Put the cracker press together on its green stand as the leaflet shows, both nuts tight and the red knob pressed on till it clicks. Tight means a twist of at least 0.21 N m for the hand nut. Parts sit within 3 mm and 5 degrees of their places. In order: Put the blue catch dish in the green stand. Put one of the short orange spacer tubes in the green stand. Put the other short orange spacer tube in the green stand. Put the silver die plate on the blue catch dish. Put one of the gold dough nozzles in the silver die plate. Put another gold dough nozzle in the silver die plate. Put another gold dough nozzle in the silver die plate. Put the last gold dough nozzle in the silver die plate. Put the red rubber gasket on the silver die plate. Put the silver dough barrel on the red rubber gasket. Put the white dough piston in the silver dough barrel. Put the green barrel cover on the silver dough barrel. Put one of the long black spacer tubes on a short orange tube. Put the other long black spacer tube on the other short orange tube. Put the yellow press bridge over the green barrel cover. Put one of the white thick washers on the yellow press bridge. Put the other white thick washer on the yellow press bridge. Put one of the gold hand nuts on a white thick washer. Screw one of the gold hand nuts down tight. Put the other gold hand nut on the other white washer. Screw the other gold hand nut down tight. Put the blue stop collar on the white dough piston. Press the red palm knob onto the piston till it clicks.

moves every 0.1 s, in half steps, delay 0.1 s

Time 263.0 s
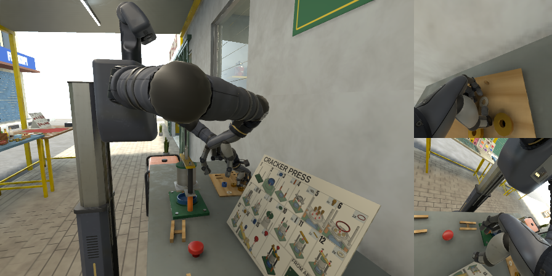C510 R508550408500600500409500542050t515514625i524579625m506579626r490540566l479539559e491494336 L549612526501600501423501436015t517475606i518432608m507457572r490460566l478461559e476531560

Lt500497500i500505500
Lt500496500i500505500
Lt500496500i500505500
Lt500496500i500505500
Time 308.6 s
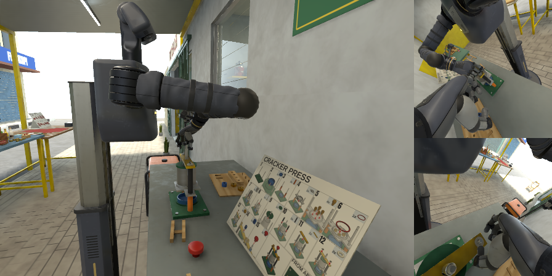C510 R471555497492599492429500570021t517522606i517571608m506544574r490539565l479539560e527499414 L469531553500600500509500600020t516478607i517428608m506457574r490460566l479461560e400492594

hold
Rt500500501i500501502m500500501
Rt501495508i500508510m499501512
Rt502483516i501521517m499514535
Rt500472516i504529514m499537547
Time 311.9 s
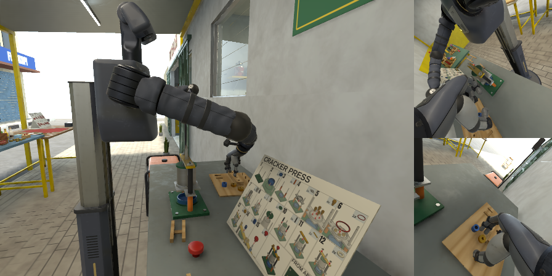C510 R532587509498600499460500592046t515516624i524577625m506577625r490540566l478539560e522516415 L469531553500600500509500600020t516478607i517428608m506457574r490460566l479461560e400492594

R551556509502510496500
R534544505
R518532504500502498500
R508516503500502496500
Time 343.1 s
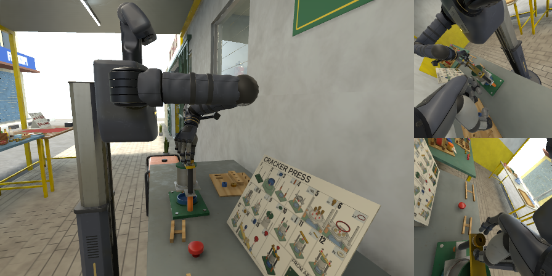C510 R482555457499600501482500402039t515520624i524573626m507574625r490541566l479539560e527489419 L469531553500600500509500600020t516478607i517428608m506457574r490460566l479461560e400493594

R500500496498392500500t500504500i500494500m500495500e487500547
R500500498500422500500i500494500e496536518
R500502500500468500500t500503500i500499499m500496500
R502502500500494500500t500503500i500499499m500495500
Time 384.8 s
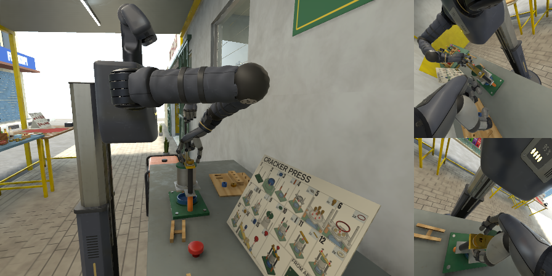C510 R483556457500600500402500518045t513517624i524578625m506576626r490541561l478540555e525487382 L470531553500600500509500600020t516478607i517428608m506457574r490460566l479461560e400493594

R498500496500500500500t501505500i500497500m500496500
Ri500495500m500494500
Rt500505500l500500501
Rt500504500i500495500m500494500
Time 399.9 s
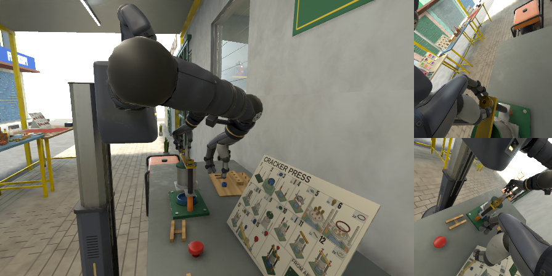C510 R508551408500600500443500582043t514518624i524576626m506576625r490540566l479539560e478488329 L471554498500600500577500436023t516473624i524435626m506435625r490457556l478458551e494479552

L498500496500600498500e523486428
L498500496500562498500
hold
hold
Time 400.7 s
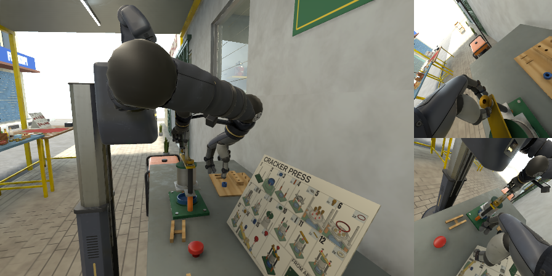C510 R508551408500600500443500582043t514518624i524576626m506576625r490540566l479539560e478489329 L471554497499600500528501404024t516473624i524433626m506434625r490457556l478458551e499476539

L500498498500452498500t500504500i500497500m500497500
L500500500500412500500t500505500i500497500m500497500
L500502502498396500500t500507500i499492499m500492499r500501502l501502502e473508574
L502500504498394500500t499506500i499493499m501494500r500502506l500501503
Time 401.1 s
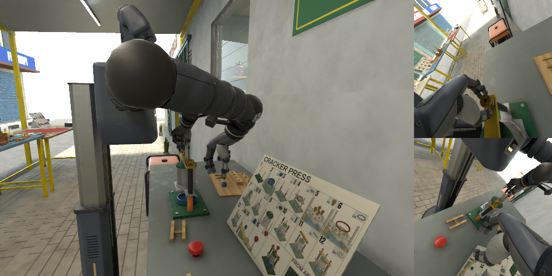C510 R508551407500600500443500582043t514518624i524576626m506576625r490540566l479539560e478489329 L471554497500600500567500426033t516477624i524429626m505430625r490457556l478458551e497478545

L502500504500394500500i499496499r500501505l501502506e455506584
L500500504500392500500r500501503l500501503
L498500502500392500500i500501500r500500502l501502503e435506590
L498500502498394500500t500495500i500503500m500504500r500501505l501501504
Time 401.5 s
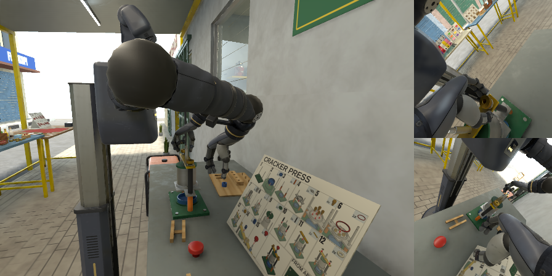C510 R508551408500600500443500582043t514518624i524576626m506576625r490540566l479539560e478489329 L472554498500600500600500499043t515482624i523423625m506424625r490459561l478460556e487479563

L498500502498394500500i500504500m500505500e418500580
L498500502500394500500i500504500m500505500
L498500502500394500500t500496500i500504500m500505500
L498500502500402500500i500504500m500505500e410494555
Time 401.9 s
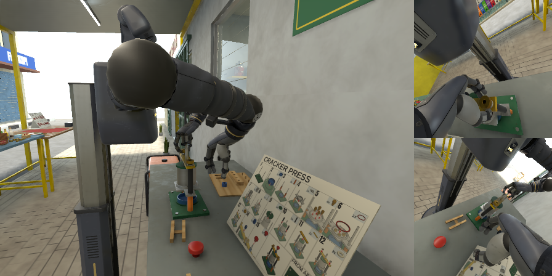C510 R508551408500600500443500582043t514518624i524576626m506576625r490540566l479539560e478489329 L472554498500600500576500565034t515477624i523427625m506429625r490460566l479461560e470480581

L498500500498440500500t500497500m500505500
L498500498498480498500t500497500i500503500m500501499
Lt500496500i500503500m500500499
L502502500502508500500t500501500i500503500
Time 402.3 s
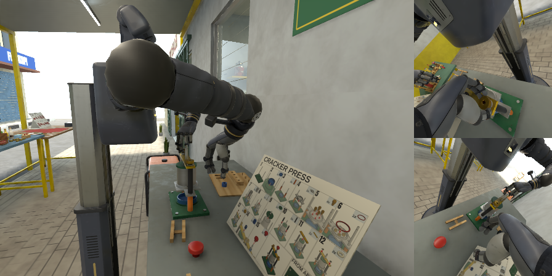C510 R508550408500600500443500582043t514518624i524576626m506576625r490540566l479539560e478489329 L471554498500600500537500593028t515475624i523432625m506432625r490460566l479461560e457479588

L502502500502546500500i500503500
L500500500500588500500t500498500i500499500e579504454
L502500498500604500500t500491498i500502499m500504499r500500499l500499499
L504500496500606502500t501484496i499505498m500506498r500500497l500500497e594500423
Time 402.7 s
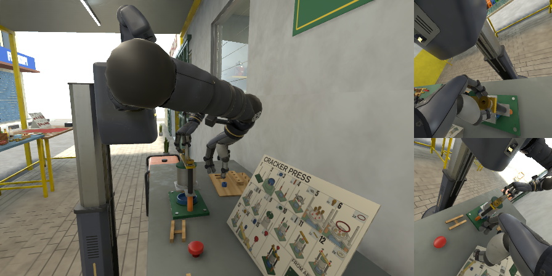C510 R508550408500600500443500582043t514518624i524576626m506576625r490540566l479539560e478489329 L471555498501600500574500568028t515475625i524433625m506431625r490460566l479461560e466480583

L502500496500608502500t501482495i499508498m499508497l501500497
L498500498500608500500t500484496r500500497l501500497e579496411
L498500498500608498500t499485496i499509498r500500497l501499497
L498498498502608498500i499508498e559492411
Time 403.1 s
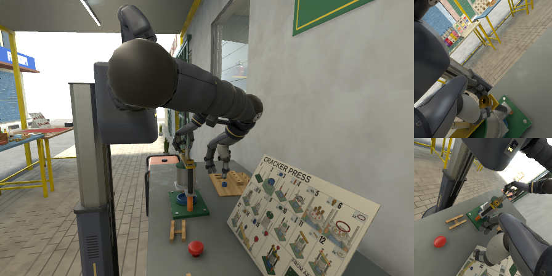C510 R508551408500600500443500582043t514518624i524576626m506576625r490540566l479539560e478489329 L472555498500600499600500502024t517472624i524433625m506433624r490460563l479461557e485480567

L498498498502608500500r500500497l500500498e551490413
L498500498502608500500r500499497l500500498
L498500498500608498500e532486419
L496500498500600498500t498486496m501506498r500499497l500499498
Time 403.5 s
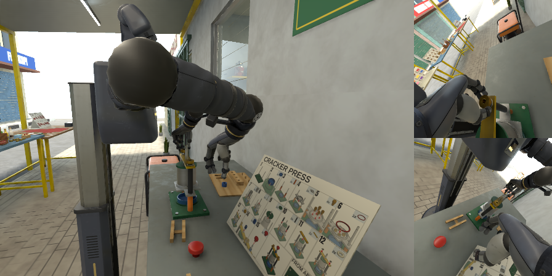C510 R508551408500600500443500582043t514518624i524576626m506576625r490540566l479539560e478488329 L472555497499600500562500422023t517472624i524433625m505433624r490459559l479460554e496479548

L498500498500562498500
hold
L500500500500502500500m500507498r500499499l500499499
hold
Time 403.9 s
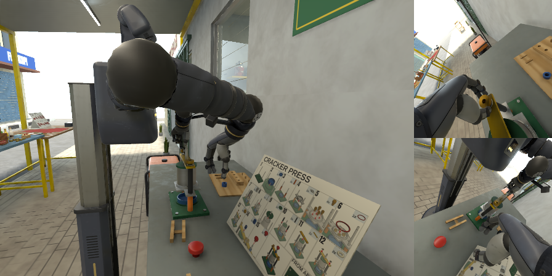C510 R508551408500600500443500582043t514518624i524576626m506576625r490540566l479539560e478489329 L471555497500600500528500404024t516471624i524433625m506433625r490459557l478460552e499477539

hold
L498498498t499490497i499507498m500506498r500499499
L498496500t500497499i500502499m500502499r500500499
Lt500501500i500499500m500499500r500501500
L498498498500492500500t500502500i500498500m500498500
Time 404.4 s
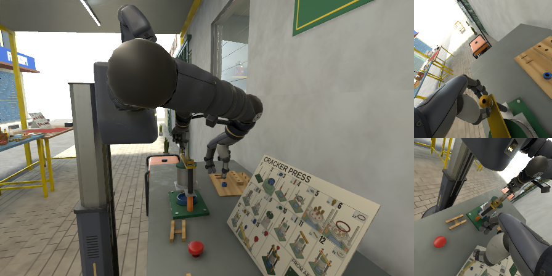C510 R508551408500600500443500582043t514518624i524576626m506576625r490540566l479539560e478489329 L471555497500600500529500404024t516472624i524433625m506432625r490458556l478459551e499477539

L500498498500454500500t500503500i500497500m500497500
L500500500500414498500t500504500i500496500m500496500e482506555
L502500504500396500500t500508500i499493500m500494500r500501502l500501504
L502500504500394500500i499494500r500501506l500501503e464506581
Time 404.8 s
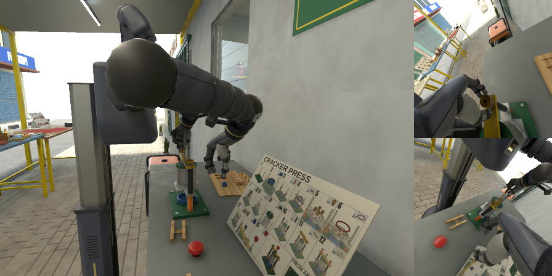C510 R508551407500600500443500582043t514518624i524576626m506576625r490540566l479539560e478489329 L471554497500600500559500419031t516475624i524429625m506429625r490459557l478459551e497478545

L500500504498394500500i499498500r500500505l501502506
L500500502500394500500r500500504e447506587
L500500502500394500500r500500502l501501504
L498500502500394500500t500495500i500503500m500503500r500500504l500500503e427502587
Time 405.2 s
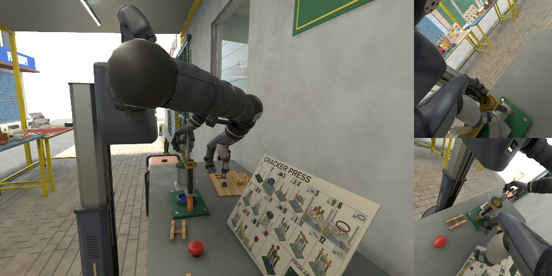C510 R508550408500600500443500582043t514518624i524576626m506576625r490540566l479539560e478489329 L472554498500600501600500499042t515481624i523424625m506424625r490460562l479461557e488479563

L498500502498394500500i500504500m500504500l500500502
L498500502498394498500m500504500e408498579
L498500502500394500500t499497500i500504500m500504500
L498498502500402500500t499497500i500503500m500504500e410494555
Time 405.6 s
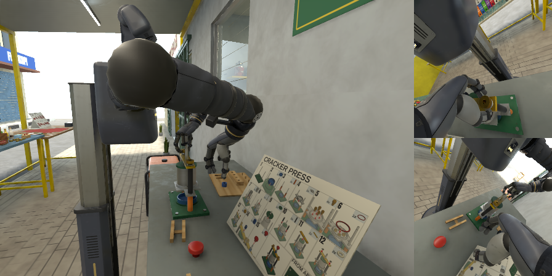C510 R508551408500600500443500582043t514518624i524576626m506576625r490540566l479539560e478489329 L472555498500600500569500572034t516477624i523428625m506428625r490460566l479461560e470480581

L498500500498438500500i500504500m500504500
Lt500497500i500503500m500504500
L500502498500498500500t500497500i500503500m500504500
L502502500502508500500t500501500i500503500m500499500
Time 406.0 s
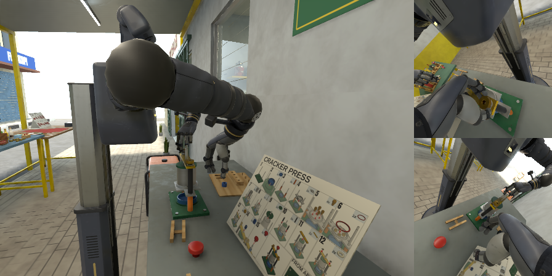C510 R508550408500600500443500582043t514518624i524576626m506576625r490540566l479539560e478489329 L471554498500600500537500593027t515475624i523432625m506432625r490460566l479461560e457479588

L500502500502546500500i500503500
L500500500500588500500t500499500i500499500m500501500e579502454
L502500498500604500500t501492499i500502500m500505499r500500499l500500499
L504500496500608500500t501485497i499505499m500508498r500500497l501500497e594500425
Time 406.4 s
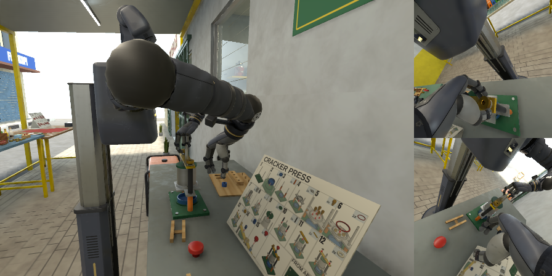C510 R508550408500600500443500582043t514518624i524576626m506576625r490540566l479539560e478489329 L471555498500600500574500568028t515476624i524433625m506432625r490460566l479461560e466480583

L502500496500608502500t501482495i499508498m500509497
L500500498500606500500t500484495r500500497e577496415
L498500498500608500500i499509497m500509497r500500497l501500497
L498500498502608500500t499484496e562490408
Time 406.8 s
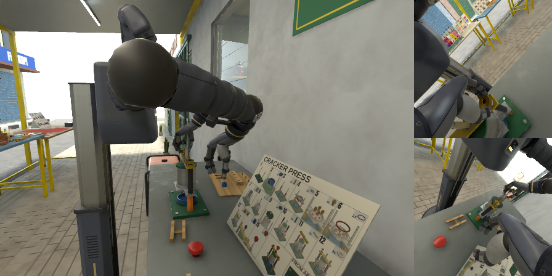C510 R508551408500600500443500582043t514518624i524576626m506576625r490540566l479539560e478489329 L472555498500600499600500492024t517472624i524434625m506433625r490460563l479461557e485480567

L498500498502606498500r500500497
L498500498500606498500t498484496r500500497l500500498e539488413
L498500498500608500500
L498500498500600500500
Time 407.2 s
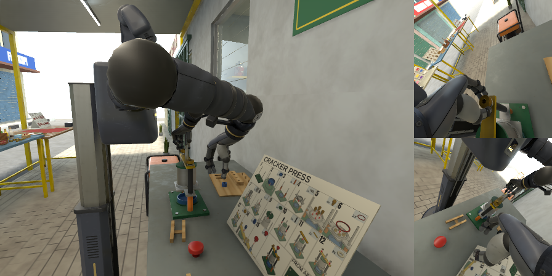C510 R508551408500600500443500582043t514518624i524576626m506576625r490540566l479539560e478489329 L471555497500600500570500429023t517472624i524433625m506434625r491460560l480461554e496478548

L498500498500562498500r499499498l500499498
L500498498500522498500e504490480
hold
L498500498
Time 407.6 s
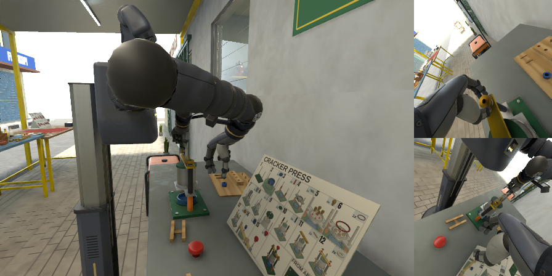C510 R508550408500600500443500582043t514518624i524576626m506576625r490540566l479539560e478489329 L471555497500600500528500404024t516472624i524433625m506433625r490459557l479460552e499477539

L498500498500498500500t499489497i499507499m500507498r500499499l500499500
L498498498t500496499i500502499m500503499r500499500
Lt500501500i500499500m500499500r500500501l500501500
Lt500502500i500498500m500498500r500501500l500501500
L500498500500492500500t500504500i500497500m500497500
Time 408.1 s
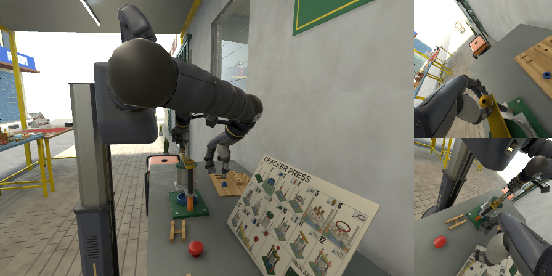C510 R508551408500600500443500582043t514518624i524576626m506576625r490540566l479539560e478489329 L471555497500600500528500404025t516472624i525432625m506432626r490459557l478459552e499477539

L500498500500454500500t500504500i500496500m500496500
L500500500500412498500t499508500i499492500m500493500r500500503l501500503
L502500504500396500500i499493500m500495500r500500504e473510574
L502500504498394500500i499497500r500498505l500499505
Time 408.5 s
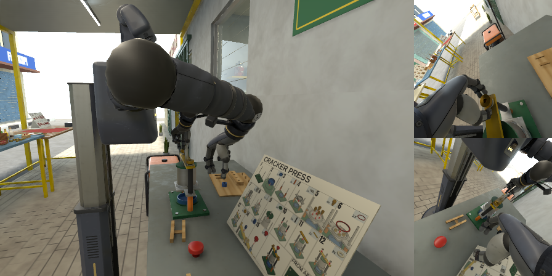C510 R508551407500600500443500582043t514518624i524576626m506576625r490540566l479539560e478489329 L471554497500600500559500419035t516477624i525427625m506427626r490460557l478460552e497478545

L500500504498392500500r500500505l500501505e454504582
L500500502500394500500i500502500r500501504l500501504
L500500502500394500500i500501500r500501503e435506590
L498500502500394500500t500495500i500504500m500505499r500500502l501500501
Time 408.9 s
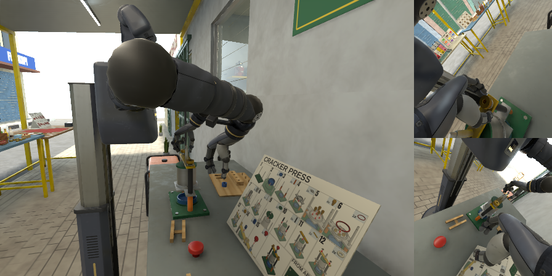C510 R508551408500600500443500582043t514518624i524576626m506576625r490540566l479539560e478489329 L472554498500600500599500488043t515482624i524424625m506424626r490459564l478461558e488479563

L498498502500394500500i500505500m500506499e417500586
L498500504498394500500i500505500m500506500r500500501
L498500502498394498500t500496500i500505500m500505500e402496571
L498500500500402500500t500496500i500505500m500505500
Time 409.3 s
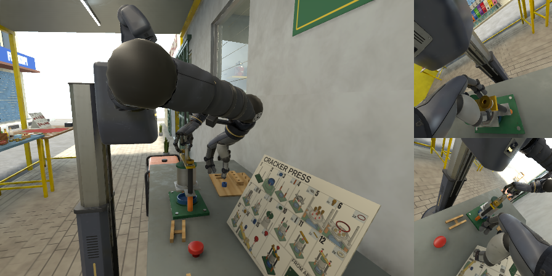C510 R508551408500600500443500582043t514518624i524576626m506576625r490540566l479539560e478489329 L472554498500600500576500565033t515477624i524428625m506430625r490460566l479461559e470480581

L498500500500440500500i500505500m500505500
L500502500500478500500t500496500i500505500m500501500
Lt500501500i500505500
L502502500500508500500t500499500i500501500m500502499
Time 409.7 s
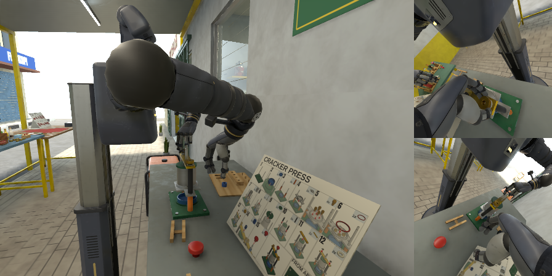C510 R508550408500600500443500582043t514518624i524576626m506576625r490540566l479539560e478489329 L471555498500600500537500593026t515475624i524434625m506432626r490460566l479461559e457480588

L500502500500548500500t500493498i499503499m500505498r500500499e545500476
L502500500500588500500t501486497i499506498m500508498r500500497l500500498
L504500498500604500500t501482495i499509497m500509497e593500437
L502500496500606500500r500500497l501500497
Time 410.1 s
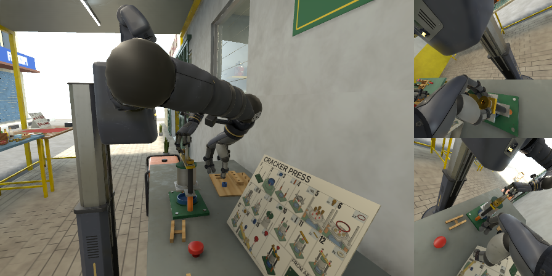C510 R508550408500600500443500582043t514518624i524576626m506576625r490540566l479539560e478489329 L471555498500600500567500575025t516474624i524435626m506433625r490460565l479461559e466480583

L502500496500608500500m499509497r500500497e586496420
L500500496500608500500t499484495l501499497
L500500496500608500500t498484495r500500497e569492410
L500500496502608500500
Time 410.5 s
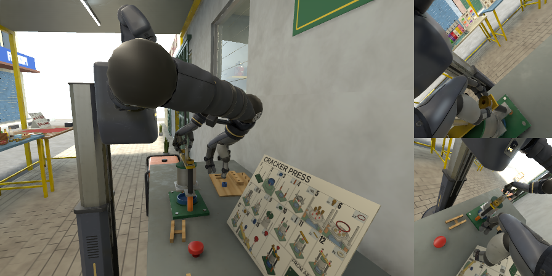C510 R508550408500600500443500582043t514518624i524576626m506576625r490540566l479539560e478489329 L471555498500600500600500503023t517473624i524435625m506434625r490460561l480461556e485480567

L501498494502608498500m500508497r500499497l500500498e552490407
L499500494500608500500
L496500496500608500500e534488421
L496498496500600498500t497484496i498510497r499499498l500499499
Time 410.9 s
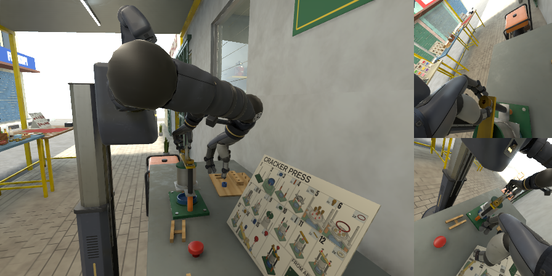C510 R508551408500600500443500582043t514518624i524576626m506576625r490540566l479539560e478489329 L472555498500600500570500428023t517472624i524434625m506434625r491459558l479460553e496479548

L496500496500562498500
L496500496500522500500
Lt496485496m500510497r500499499l500499499
hold
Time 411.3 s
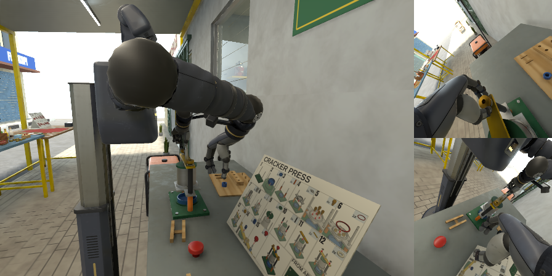C510 R508551408500600500443500582043t514518624i524576626m506576625r490540566l479539560e478488329 L472555498500600500528500404023t517472624i524434625m506433625r490458557l479459552e499477539

Lt497489497i499508498m500507498
L496498496t500496499i500503499m500503499
L496496498t501501500i500499500m500499500r500501500l500501501
Lt501502500i500498500m500498500
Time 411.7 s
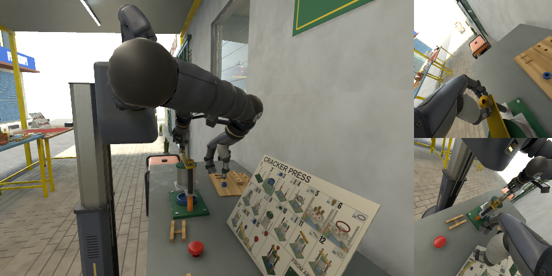C510 R508551408500600500443500582043t514518624i524576626m506576625r490540566l479539560e478489329 L472555497500600500528500404024t516472624i524434625m506432626r490458556l478458551e499477539

L496498498500492498500t500503500i499497500m500497500
L498500500500454498500t500504500i499496500m500496500e491500525
L502500500500412500500t499508500i499492499m500494499r500501502l501501503
L502500502500396500500t498507500i499493499r500501506e473508572
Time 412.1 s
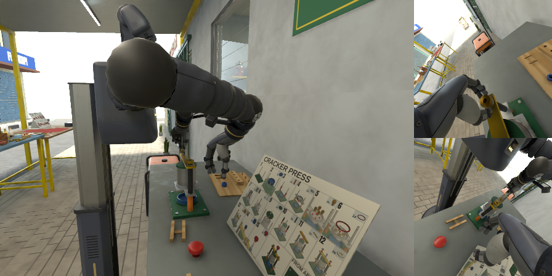C510 R508551407500600500443500582043t514518624i524576626m506576625r490540566l479539560e478489329 L471555497500600500542500409031t517475624i524429626m506429626r490459556l478459552e499477541

L502500504498394500500i500496500r500501505
L502500504498392500500l500500502e453508590
L498500504500392500500i500501500r500500502
L498500502500394500500i500501500r500500502l500500502e437504588
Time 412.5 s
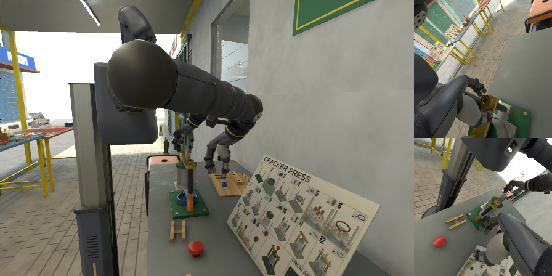C510 R508551408500600500443500582043t514518624i524576626m506576625r490540566l479539560e478489329 L472554497500600500591500459043t516482624i523423625m506424625r490460561l479460555e491479558

L498500502498394500500t500495500i500504500m500504500r500500504l501501504
L500500502500394500500i500504500e420502580
L498500504500394500500i500504500m500505500
L498500502498394500500t500496500i500504500m500505500e405498567
